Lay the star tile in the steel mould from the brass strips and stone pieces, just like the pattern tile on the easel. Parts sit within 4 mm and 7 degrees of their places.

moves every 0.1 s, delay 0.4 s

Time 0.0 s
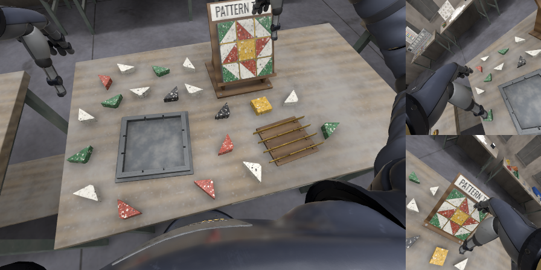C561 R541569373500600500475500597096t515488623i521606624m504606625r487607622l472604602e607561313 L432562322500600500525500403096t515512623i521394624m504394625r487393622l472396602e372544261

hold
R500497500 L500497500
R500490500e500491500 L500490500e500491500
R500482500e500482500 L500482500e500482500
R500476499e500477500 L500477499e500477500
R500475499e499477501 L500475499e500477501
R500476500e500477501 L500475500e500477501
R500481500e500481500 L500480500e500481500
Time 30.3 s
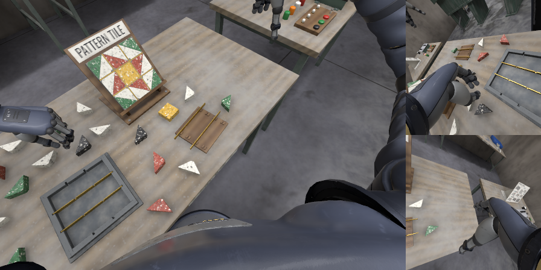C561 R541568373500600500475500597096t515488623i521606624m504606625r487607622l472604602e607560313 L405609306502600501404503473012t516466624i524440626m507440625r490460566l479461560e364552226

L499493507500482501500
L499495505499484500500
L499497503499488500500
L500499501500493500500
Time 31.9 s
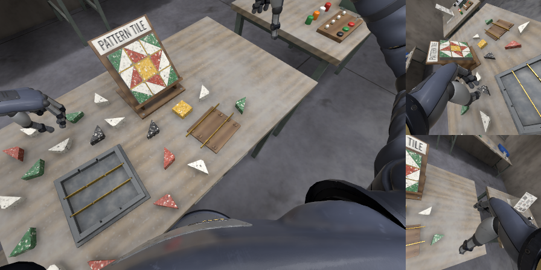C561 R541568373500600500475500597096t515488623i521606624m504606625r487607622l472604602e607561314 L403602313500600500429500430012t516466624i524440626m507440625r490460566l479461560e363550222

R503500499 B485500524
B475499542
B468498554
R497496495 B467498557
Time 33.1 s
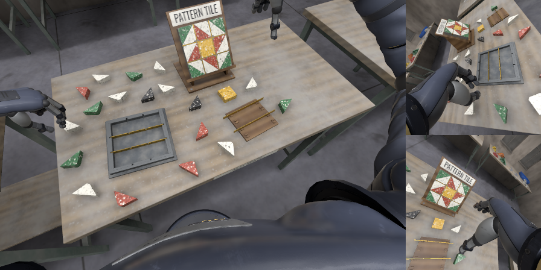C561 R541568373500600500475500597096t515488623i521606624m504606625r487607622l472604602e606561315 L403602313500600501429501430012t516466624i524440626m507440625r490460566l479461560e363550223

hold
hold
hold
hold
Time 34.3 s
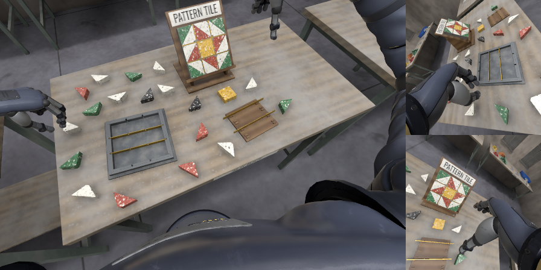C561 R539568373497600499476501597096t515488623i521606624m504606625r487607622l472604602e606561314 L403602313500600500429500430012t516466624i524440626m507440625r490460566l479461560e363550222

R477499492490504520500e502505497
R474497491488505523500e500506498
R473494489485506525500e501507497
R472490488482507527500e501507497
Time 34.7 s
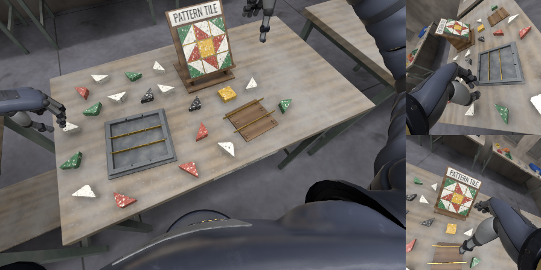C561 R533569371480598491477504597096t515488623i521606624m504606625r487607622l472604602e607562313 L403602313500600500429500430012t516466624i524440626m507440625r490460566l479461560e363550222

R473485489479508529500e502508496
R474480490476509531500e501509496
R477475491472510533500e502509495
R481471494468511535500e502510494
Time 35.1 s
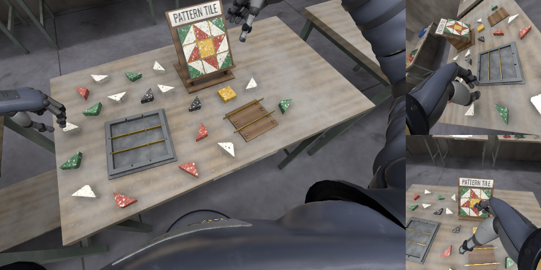C561 R518566365442577474482520596096t515488623i521606624m504606625r487607622l472604602e607565312 L403602313500600500429500430012t516466624i524440626m507440625r490460566l479461560e363550222

R487466499464511536500e502510494
R493463504460511536500e502510494
R501462511456510537500e502511493
R509464518452509538500e502510493
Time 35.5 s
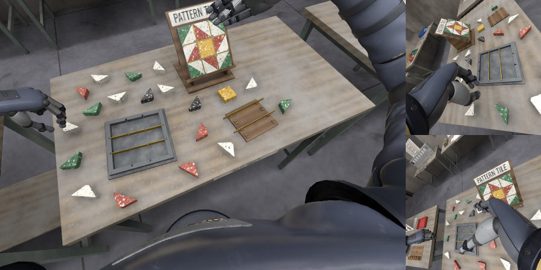C561 R506553360410525463479550584096t515488623i521606624m504606625r487607622l472604602e608569310 L403602313500600500429500430012t516466624i524440626m507440625r490460566l479461560e363550222

R518467525449508539500e502511492
R525473530448506539500e502511492
R527479529452503537500e503508493
R522482520461499532500e503503495
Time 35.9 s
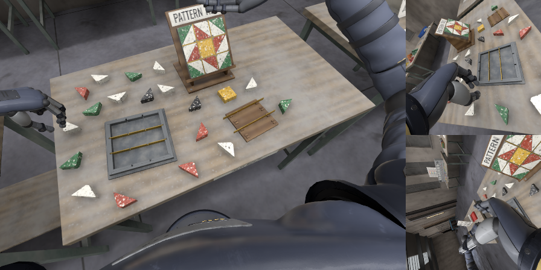C561 R505536364410462480458575551096t515488623i521606624m504606625r487607622l472604602e608572308 L403602313500600500429500430012t516466624i524440626m507440625r490460566l479461560e363550222

R514482508472496525500e504497497
R509483502479495521500e505494498
R507485501480495519500e505492499
R507489503479495517500e506492498
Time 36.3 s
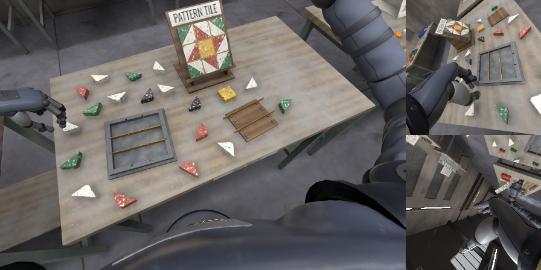C561 R518522379448423537417555497096t515488623i521606624m504606625r487607622l472604602e610576304 L403602313500600500429500430012t516466624i524440626m507440625r490460566l479461560e363550222

R507494505477495516500e505493498
R506498508475495515500e505493498
R504502510472496515500e504491500
R501507512468496514500e504489501
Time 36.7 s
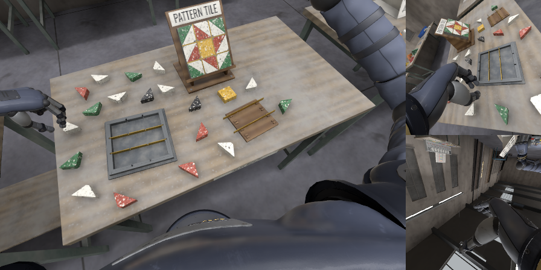C561 R522516381465425556406528479096t515488623i521606624m504606625r487607622l472604602e612573304 L403602313500600500429500430012t516466624i524440626m507440625r490460566l479461560e363550222

R498514513465496513500e504487501
R496520512462496512500e503485503
R494528509457495511500e502485503
R494529508454498510500e502480505
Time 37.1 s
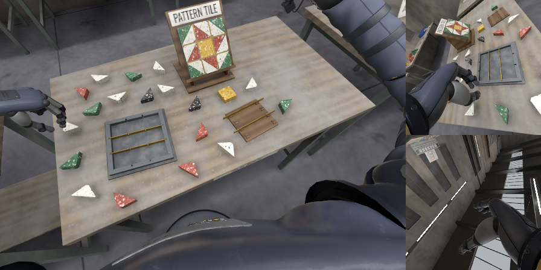C561 R524518387476452584406490468096t515488623i521606624m504606625r487607622l472604602e614568303 L403602313500600500429500430012t516466624i524440626m507440625r490460566l479461560e363550222

R494529505455502508500e500477507
R498527502457506508500e499477507
R502525498459509507500e499478506
R507522494462511507500e498479505
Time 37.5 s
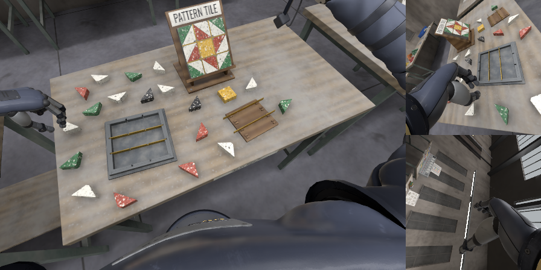C561 R522529392475499597411461476096t515488623i521606624m504606625r487607622l472604602e615564304 L403602313500600500429500430012t516466624i524440626m507440625r490460566l479461560e363550222

R510520491465513506500e501479502
R512519488467515505500e500480502
R514515487470517505500e500481502
R514512486473517504500e500482500 Le500500500
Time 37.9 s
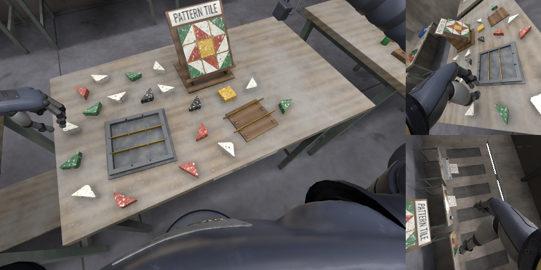C561 R523544391482561578417448522096t515488623i521606624m504606625r487607622l472604602e615552307 L403602313500600500429500430012t516466624i524440626m507440625r490460566l479461560e363550222

R515511485476517503500e499484500
R516509485479518502500e499486500
R516506485481517502500e501486498
R515505485484516502500e500486498
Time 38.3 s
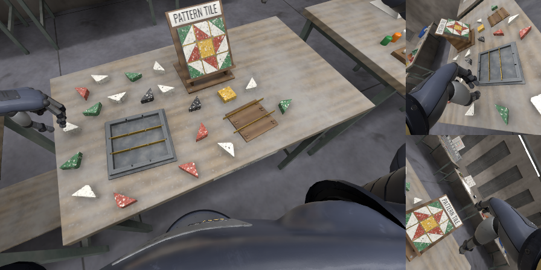C561 R529553384492589545431462562096t515488623i521606624m504606625r487607622l472604602e615544308 L403602313500600500429500430012t516466624i524440626m507440625r490460566l479461560e363550222

R514504487486515501500e501490498
R513502488488514500500e500492499
R511502490490512499500e500492499
R510502491492510499500e500494499
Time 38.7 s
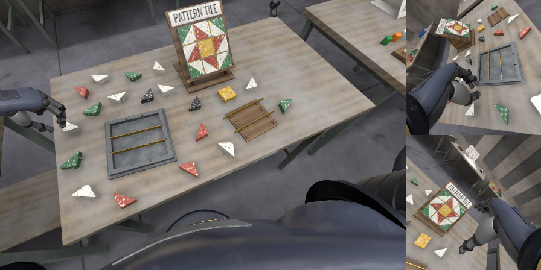C561 R536556377497598519452482586096t515488623i521606624m504606625r487607622l472604602e616538307 L403602313500600500429500430012t516466624i524440626m507440625r490460566l479461560e363550222

R508501493494508500500e501495498
R506501495496506499500e500495499
R504500497498504499500
hold
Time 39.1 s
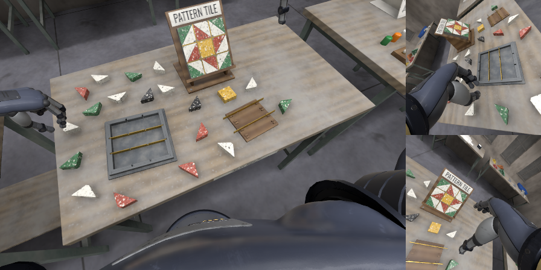C561 R542558372499600504469496595096t515488623i521606624m504606625r487607622l472604602e616535306 L403602313500600500429500430012t516466624i524440626m507440625r490460566l479461560e363550222

hold
R500500500
hold
Ri501500500r500489501l500498501
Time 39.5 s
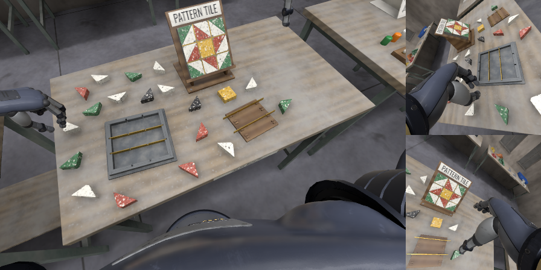C561 R544558370500600500475500597096t515488623i521606624m504606625r487607622l472604602e616533306 L403602313500600500429500430012t516466624i524440626m507440625r490460566l479461560e363550222

Ri502500500m501500500r500458494l502476507
Ri502500500m502500500r502437467l506446496
Rm502500500r503451448l507440468
Rl505463455
Rl501490466
Rl500500486
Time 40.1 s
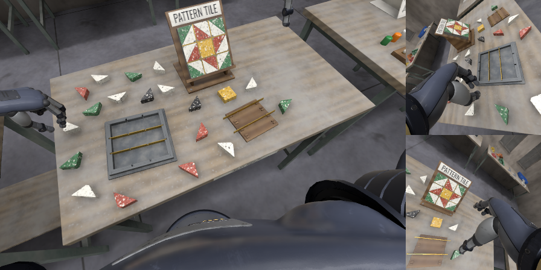C561 R544558370500600500475500597096t515488623i522605624m504606625r487589622l472597606e616533306 L403602313500600500429500430012t516466624i524440626m507440625r490460566l479461560e363550222

Rt500501500i501498501m500499500r500500495l500501494
R501504498499499500500t500509501i500488501m500491500
R501511496499497500500t500511501i500486501m500488500
R502521493500496500500t500514501i500489500m500488500
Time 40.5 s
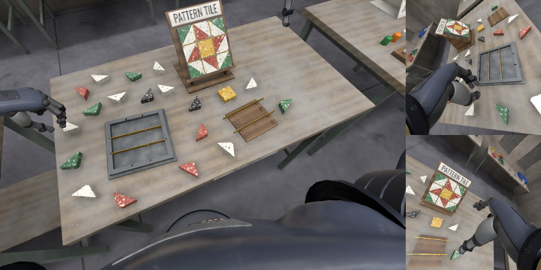C561 R544558370500600500475500597096t515488623i523606624m506606625r490540571l479538566e616533306 L403602313500600500429500430012t516466624i524440626m507440625r490460566l479461560e363550222

R503531489500496500500t500512500i500490500m500488500
R504539486500496500500t500512500i500489500m500488500
R504546484500496501500t500513500i500489500m500488500
R504549483500495501500t500512500i500489500m500488500
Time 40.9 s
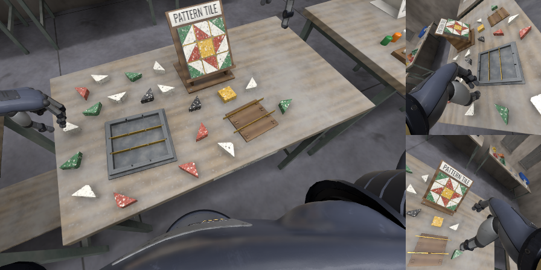C561 R544561369500600500472500596082t515498624i523592626m506596625r490540566l479539560e618536304 L403602313500600500429500430012t516466624i524440626m507440625r490460566l479461560e363550222

R504549483500495500500t500510500i500488500m500488500
R504549483500496500500t500509500i500487500m500488500
R504550483500496500500t500509500i500487500m500488500
R504550483500496500500t500510500i500493500m500489500
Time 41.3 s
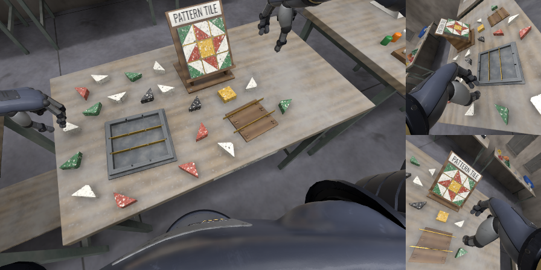C561 R545580363500600500466500594052t515513625i523579626m506581625r490540566l479539560e623542297 L403602313500600500429500430012t516466624i524440626m507440625r490460566l479461560e363550222

R504549484500496500500t500509500i500495500m500495500
R504550484500496500500t500504500m500497500e504505494
R504550484500496500500t500500499
R503546487500496500500t500505499i500497499m500496499r500501499l500500499
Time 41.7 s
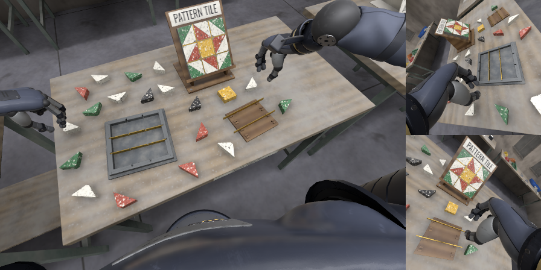C561 R547601355500600500460500592024t515525625i524563626m506566626r490540566l479539560e627547291 L403602313500600500429500430012t516466624i524440626m507440625r490460566l479461560e363550222

R503542488500496500500t500502500i500500499m500499500r500501500l501500500
R502533491500496501500
R501523495500496501500i500502500
R501514498500497500500m500501500
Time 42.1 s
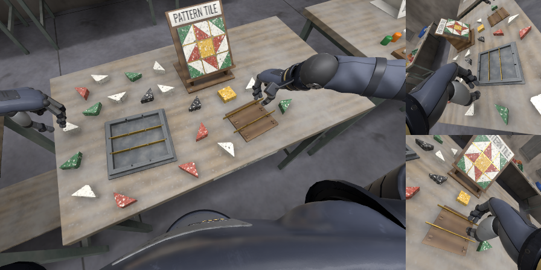C561 R549623348500600500454501589015t515531624i524560626m506561626r490540566l479539560e628551290 L403602313500600500429500430012t516466624i524440626m507440625r490460566l479461560e363550222

hold
hold
hold
hold
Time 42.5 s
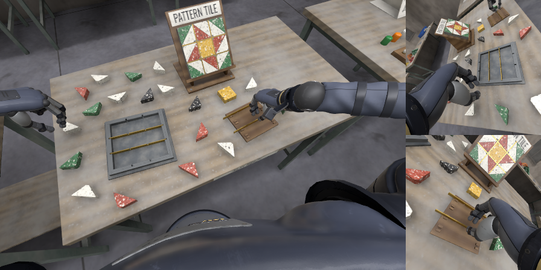C561 R550636345500600499449500586012t515533624i524561625m506560625r490541566l479539560e627553291 L403602313500600500429500430012t516466624i524440626m507440625r490460566l479461560e363550222

R500504502
R500510503
R500512502
R499511500
R500508499
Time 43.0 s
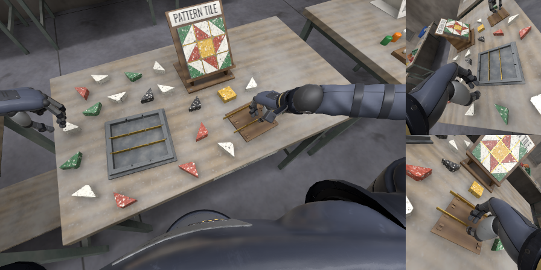C561 R550637345500600499449500586013t515533624i524561625m506561625r490541566l479539560e627554291 L403602313500600500429500430012t516466624i524440626m507440625r490460566l479461560e363550222

R500505500501500500500
hold
hold
hold
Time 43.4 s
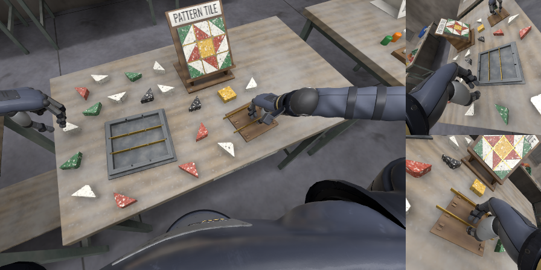C561 R550642346500600499449501586013t515533624i524561625m506561625r490541566l479539560e626555292 L403602313500600500429500430012t516466624i524440626m507440625r490460566l479461560e363550222

Rt500505500i500496500m500495500
hold
Rt500505500i500496500m500495500
Rt500505500i500496500m500495500
Rt500504500i500496500m500495500
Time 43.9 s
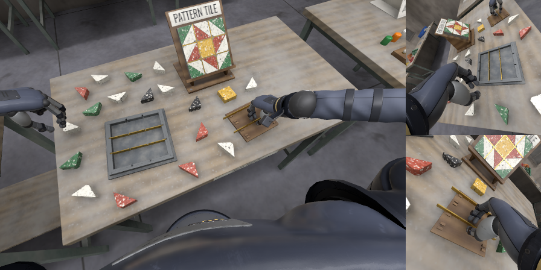C561 R550643346500600500449500586013t515533624i524561625m506561625r490541566l479539560e625556293 L403602313500600500429500430012t516466624i524440626m507440625r490460566l479461560e363550222

Rt500501500i500495500m500499500
Rt500503499i500499500m500498499
Rt500508497i499499499m500496498r500500499l500500499
Rt501510497i499499499r500500497l500500497
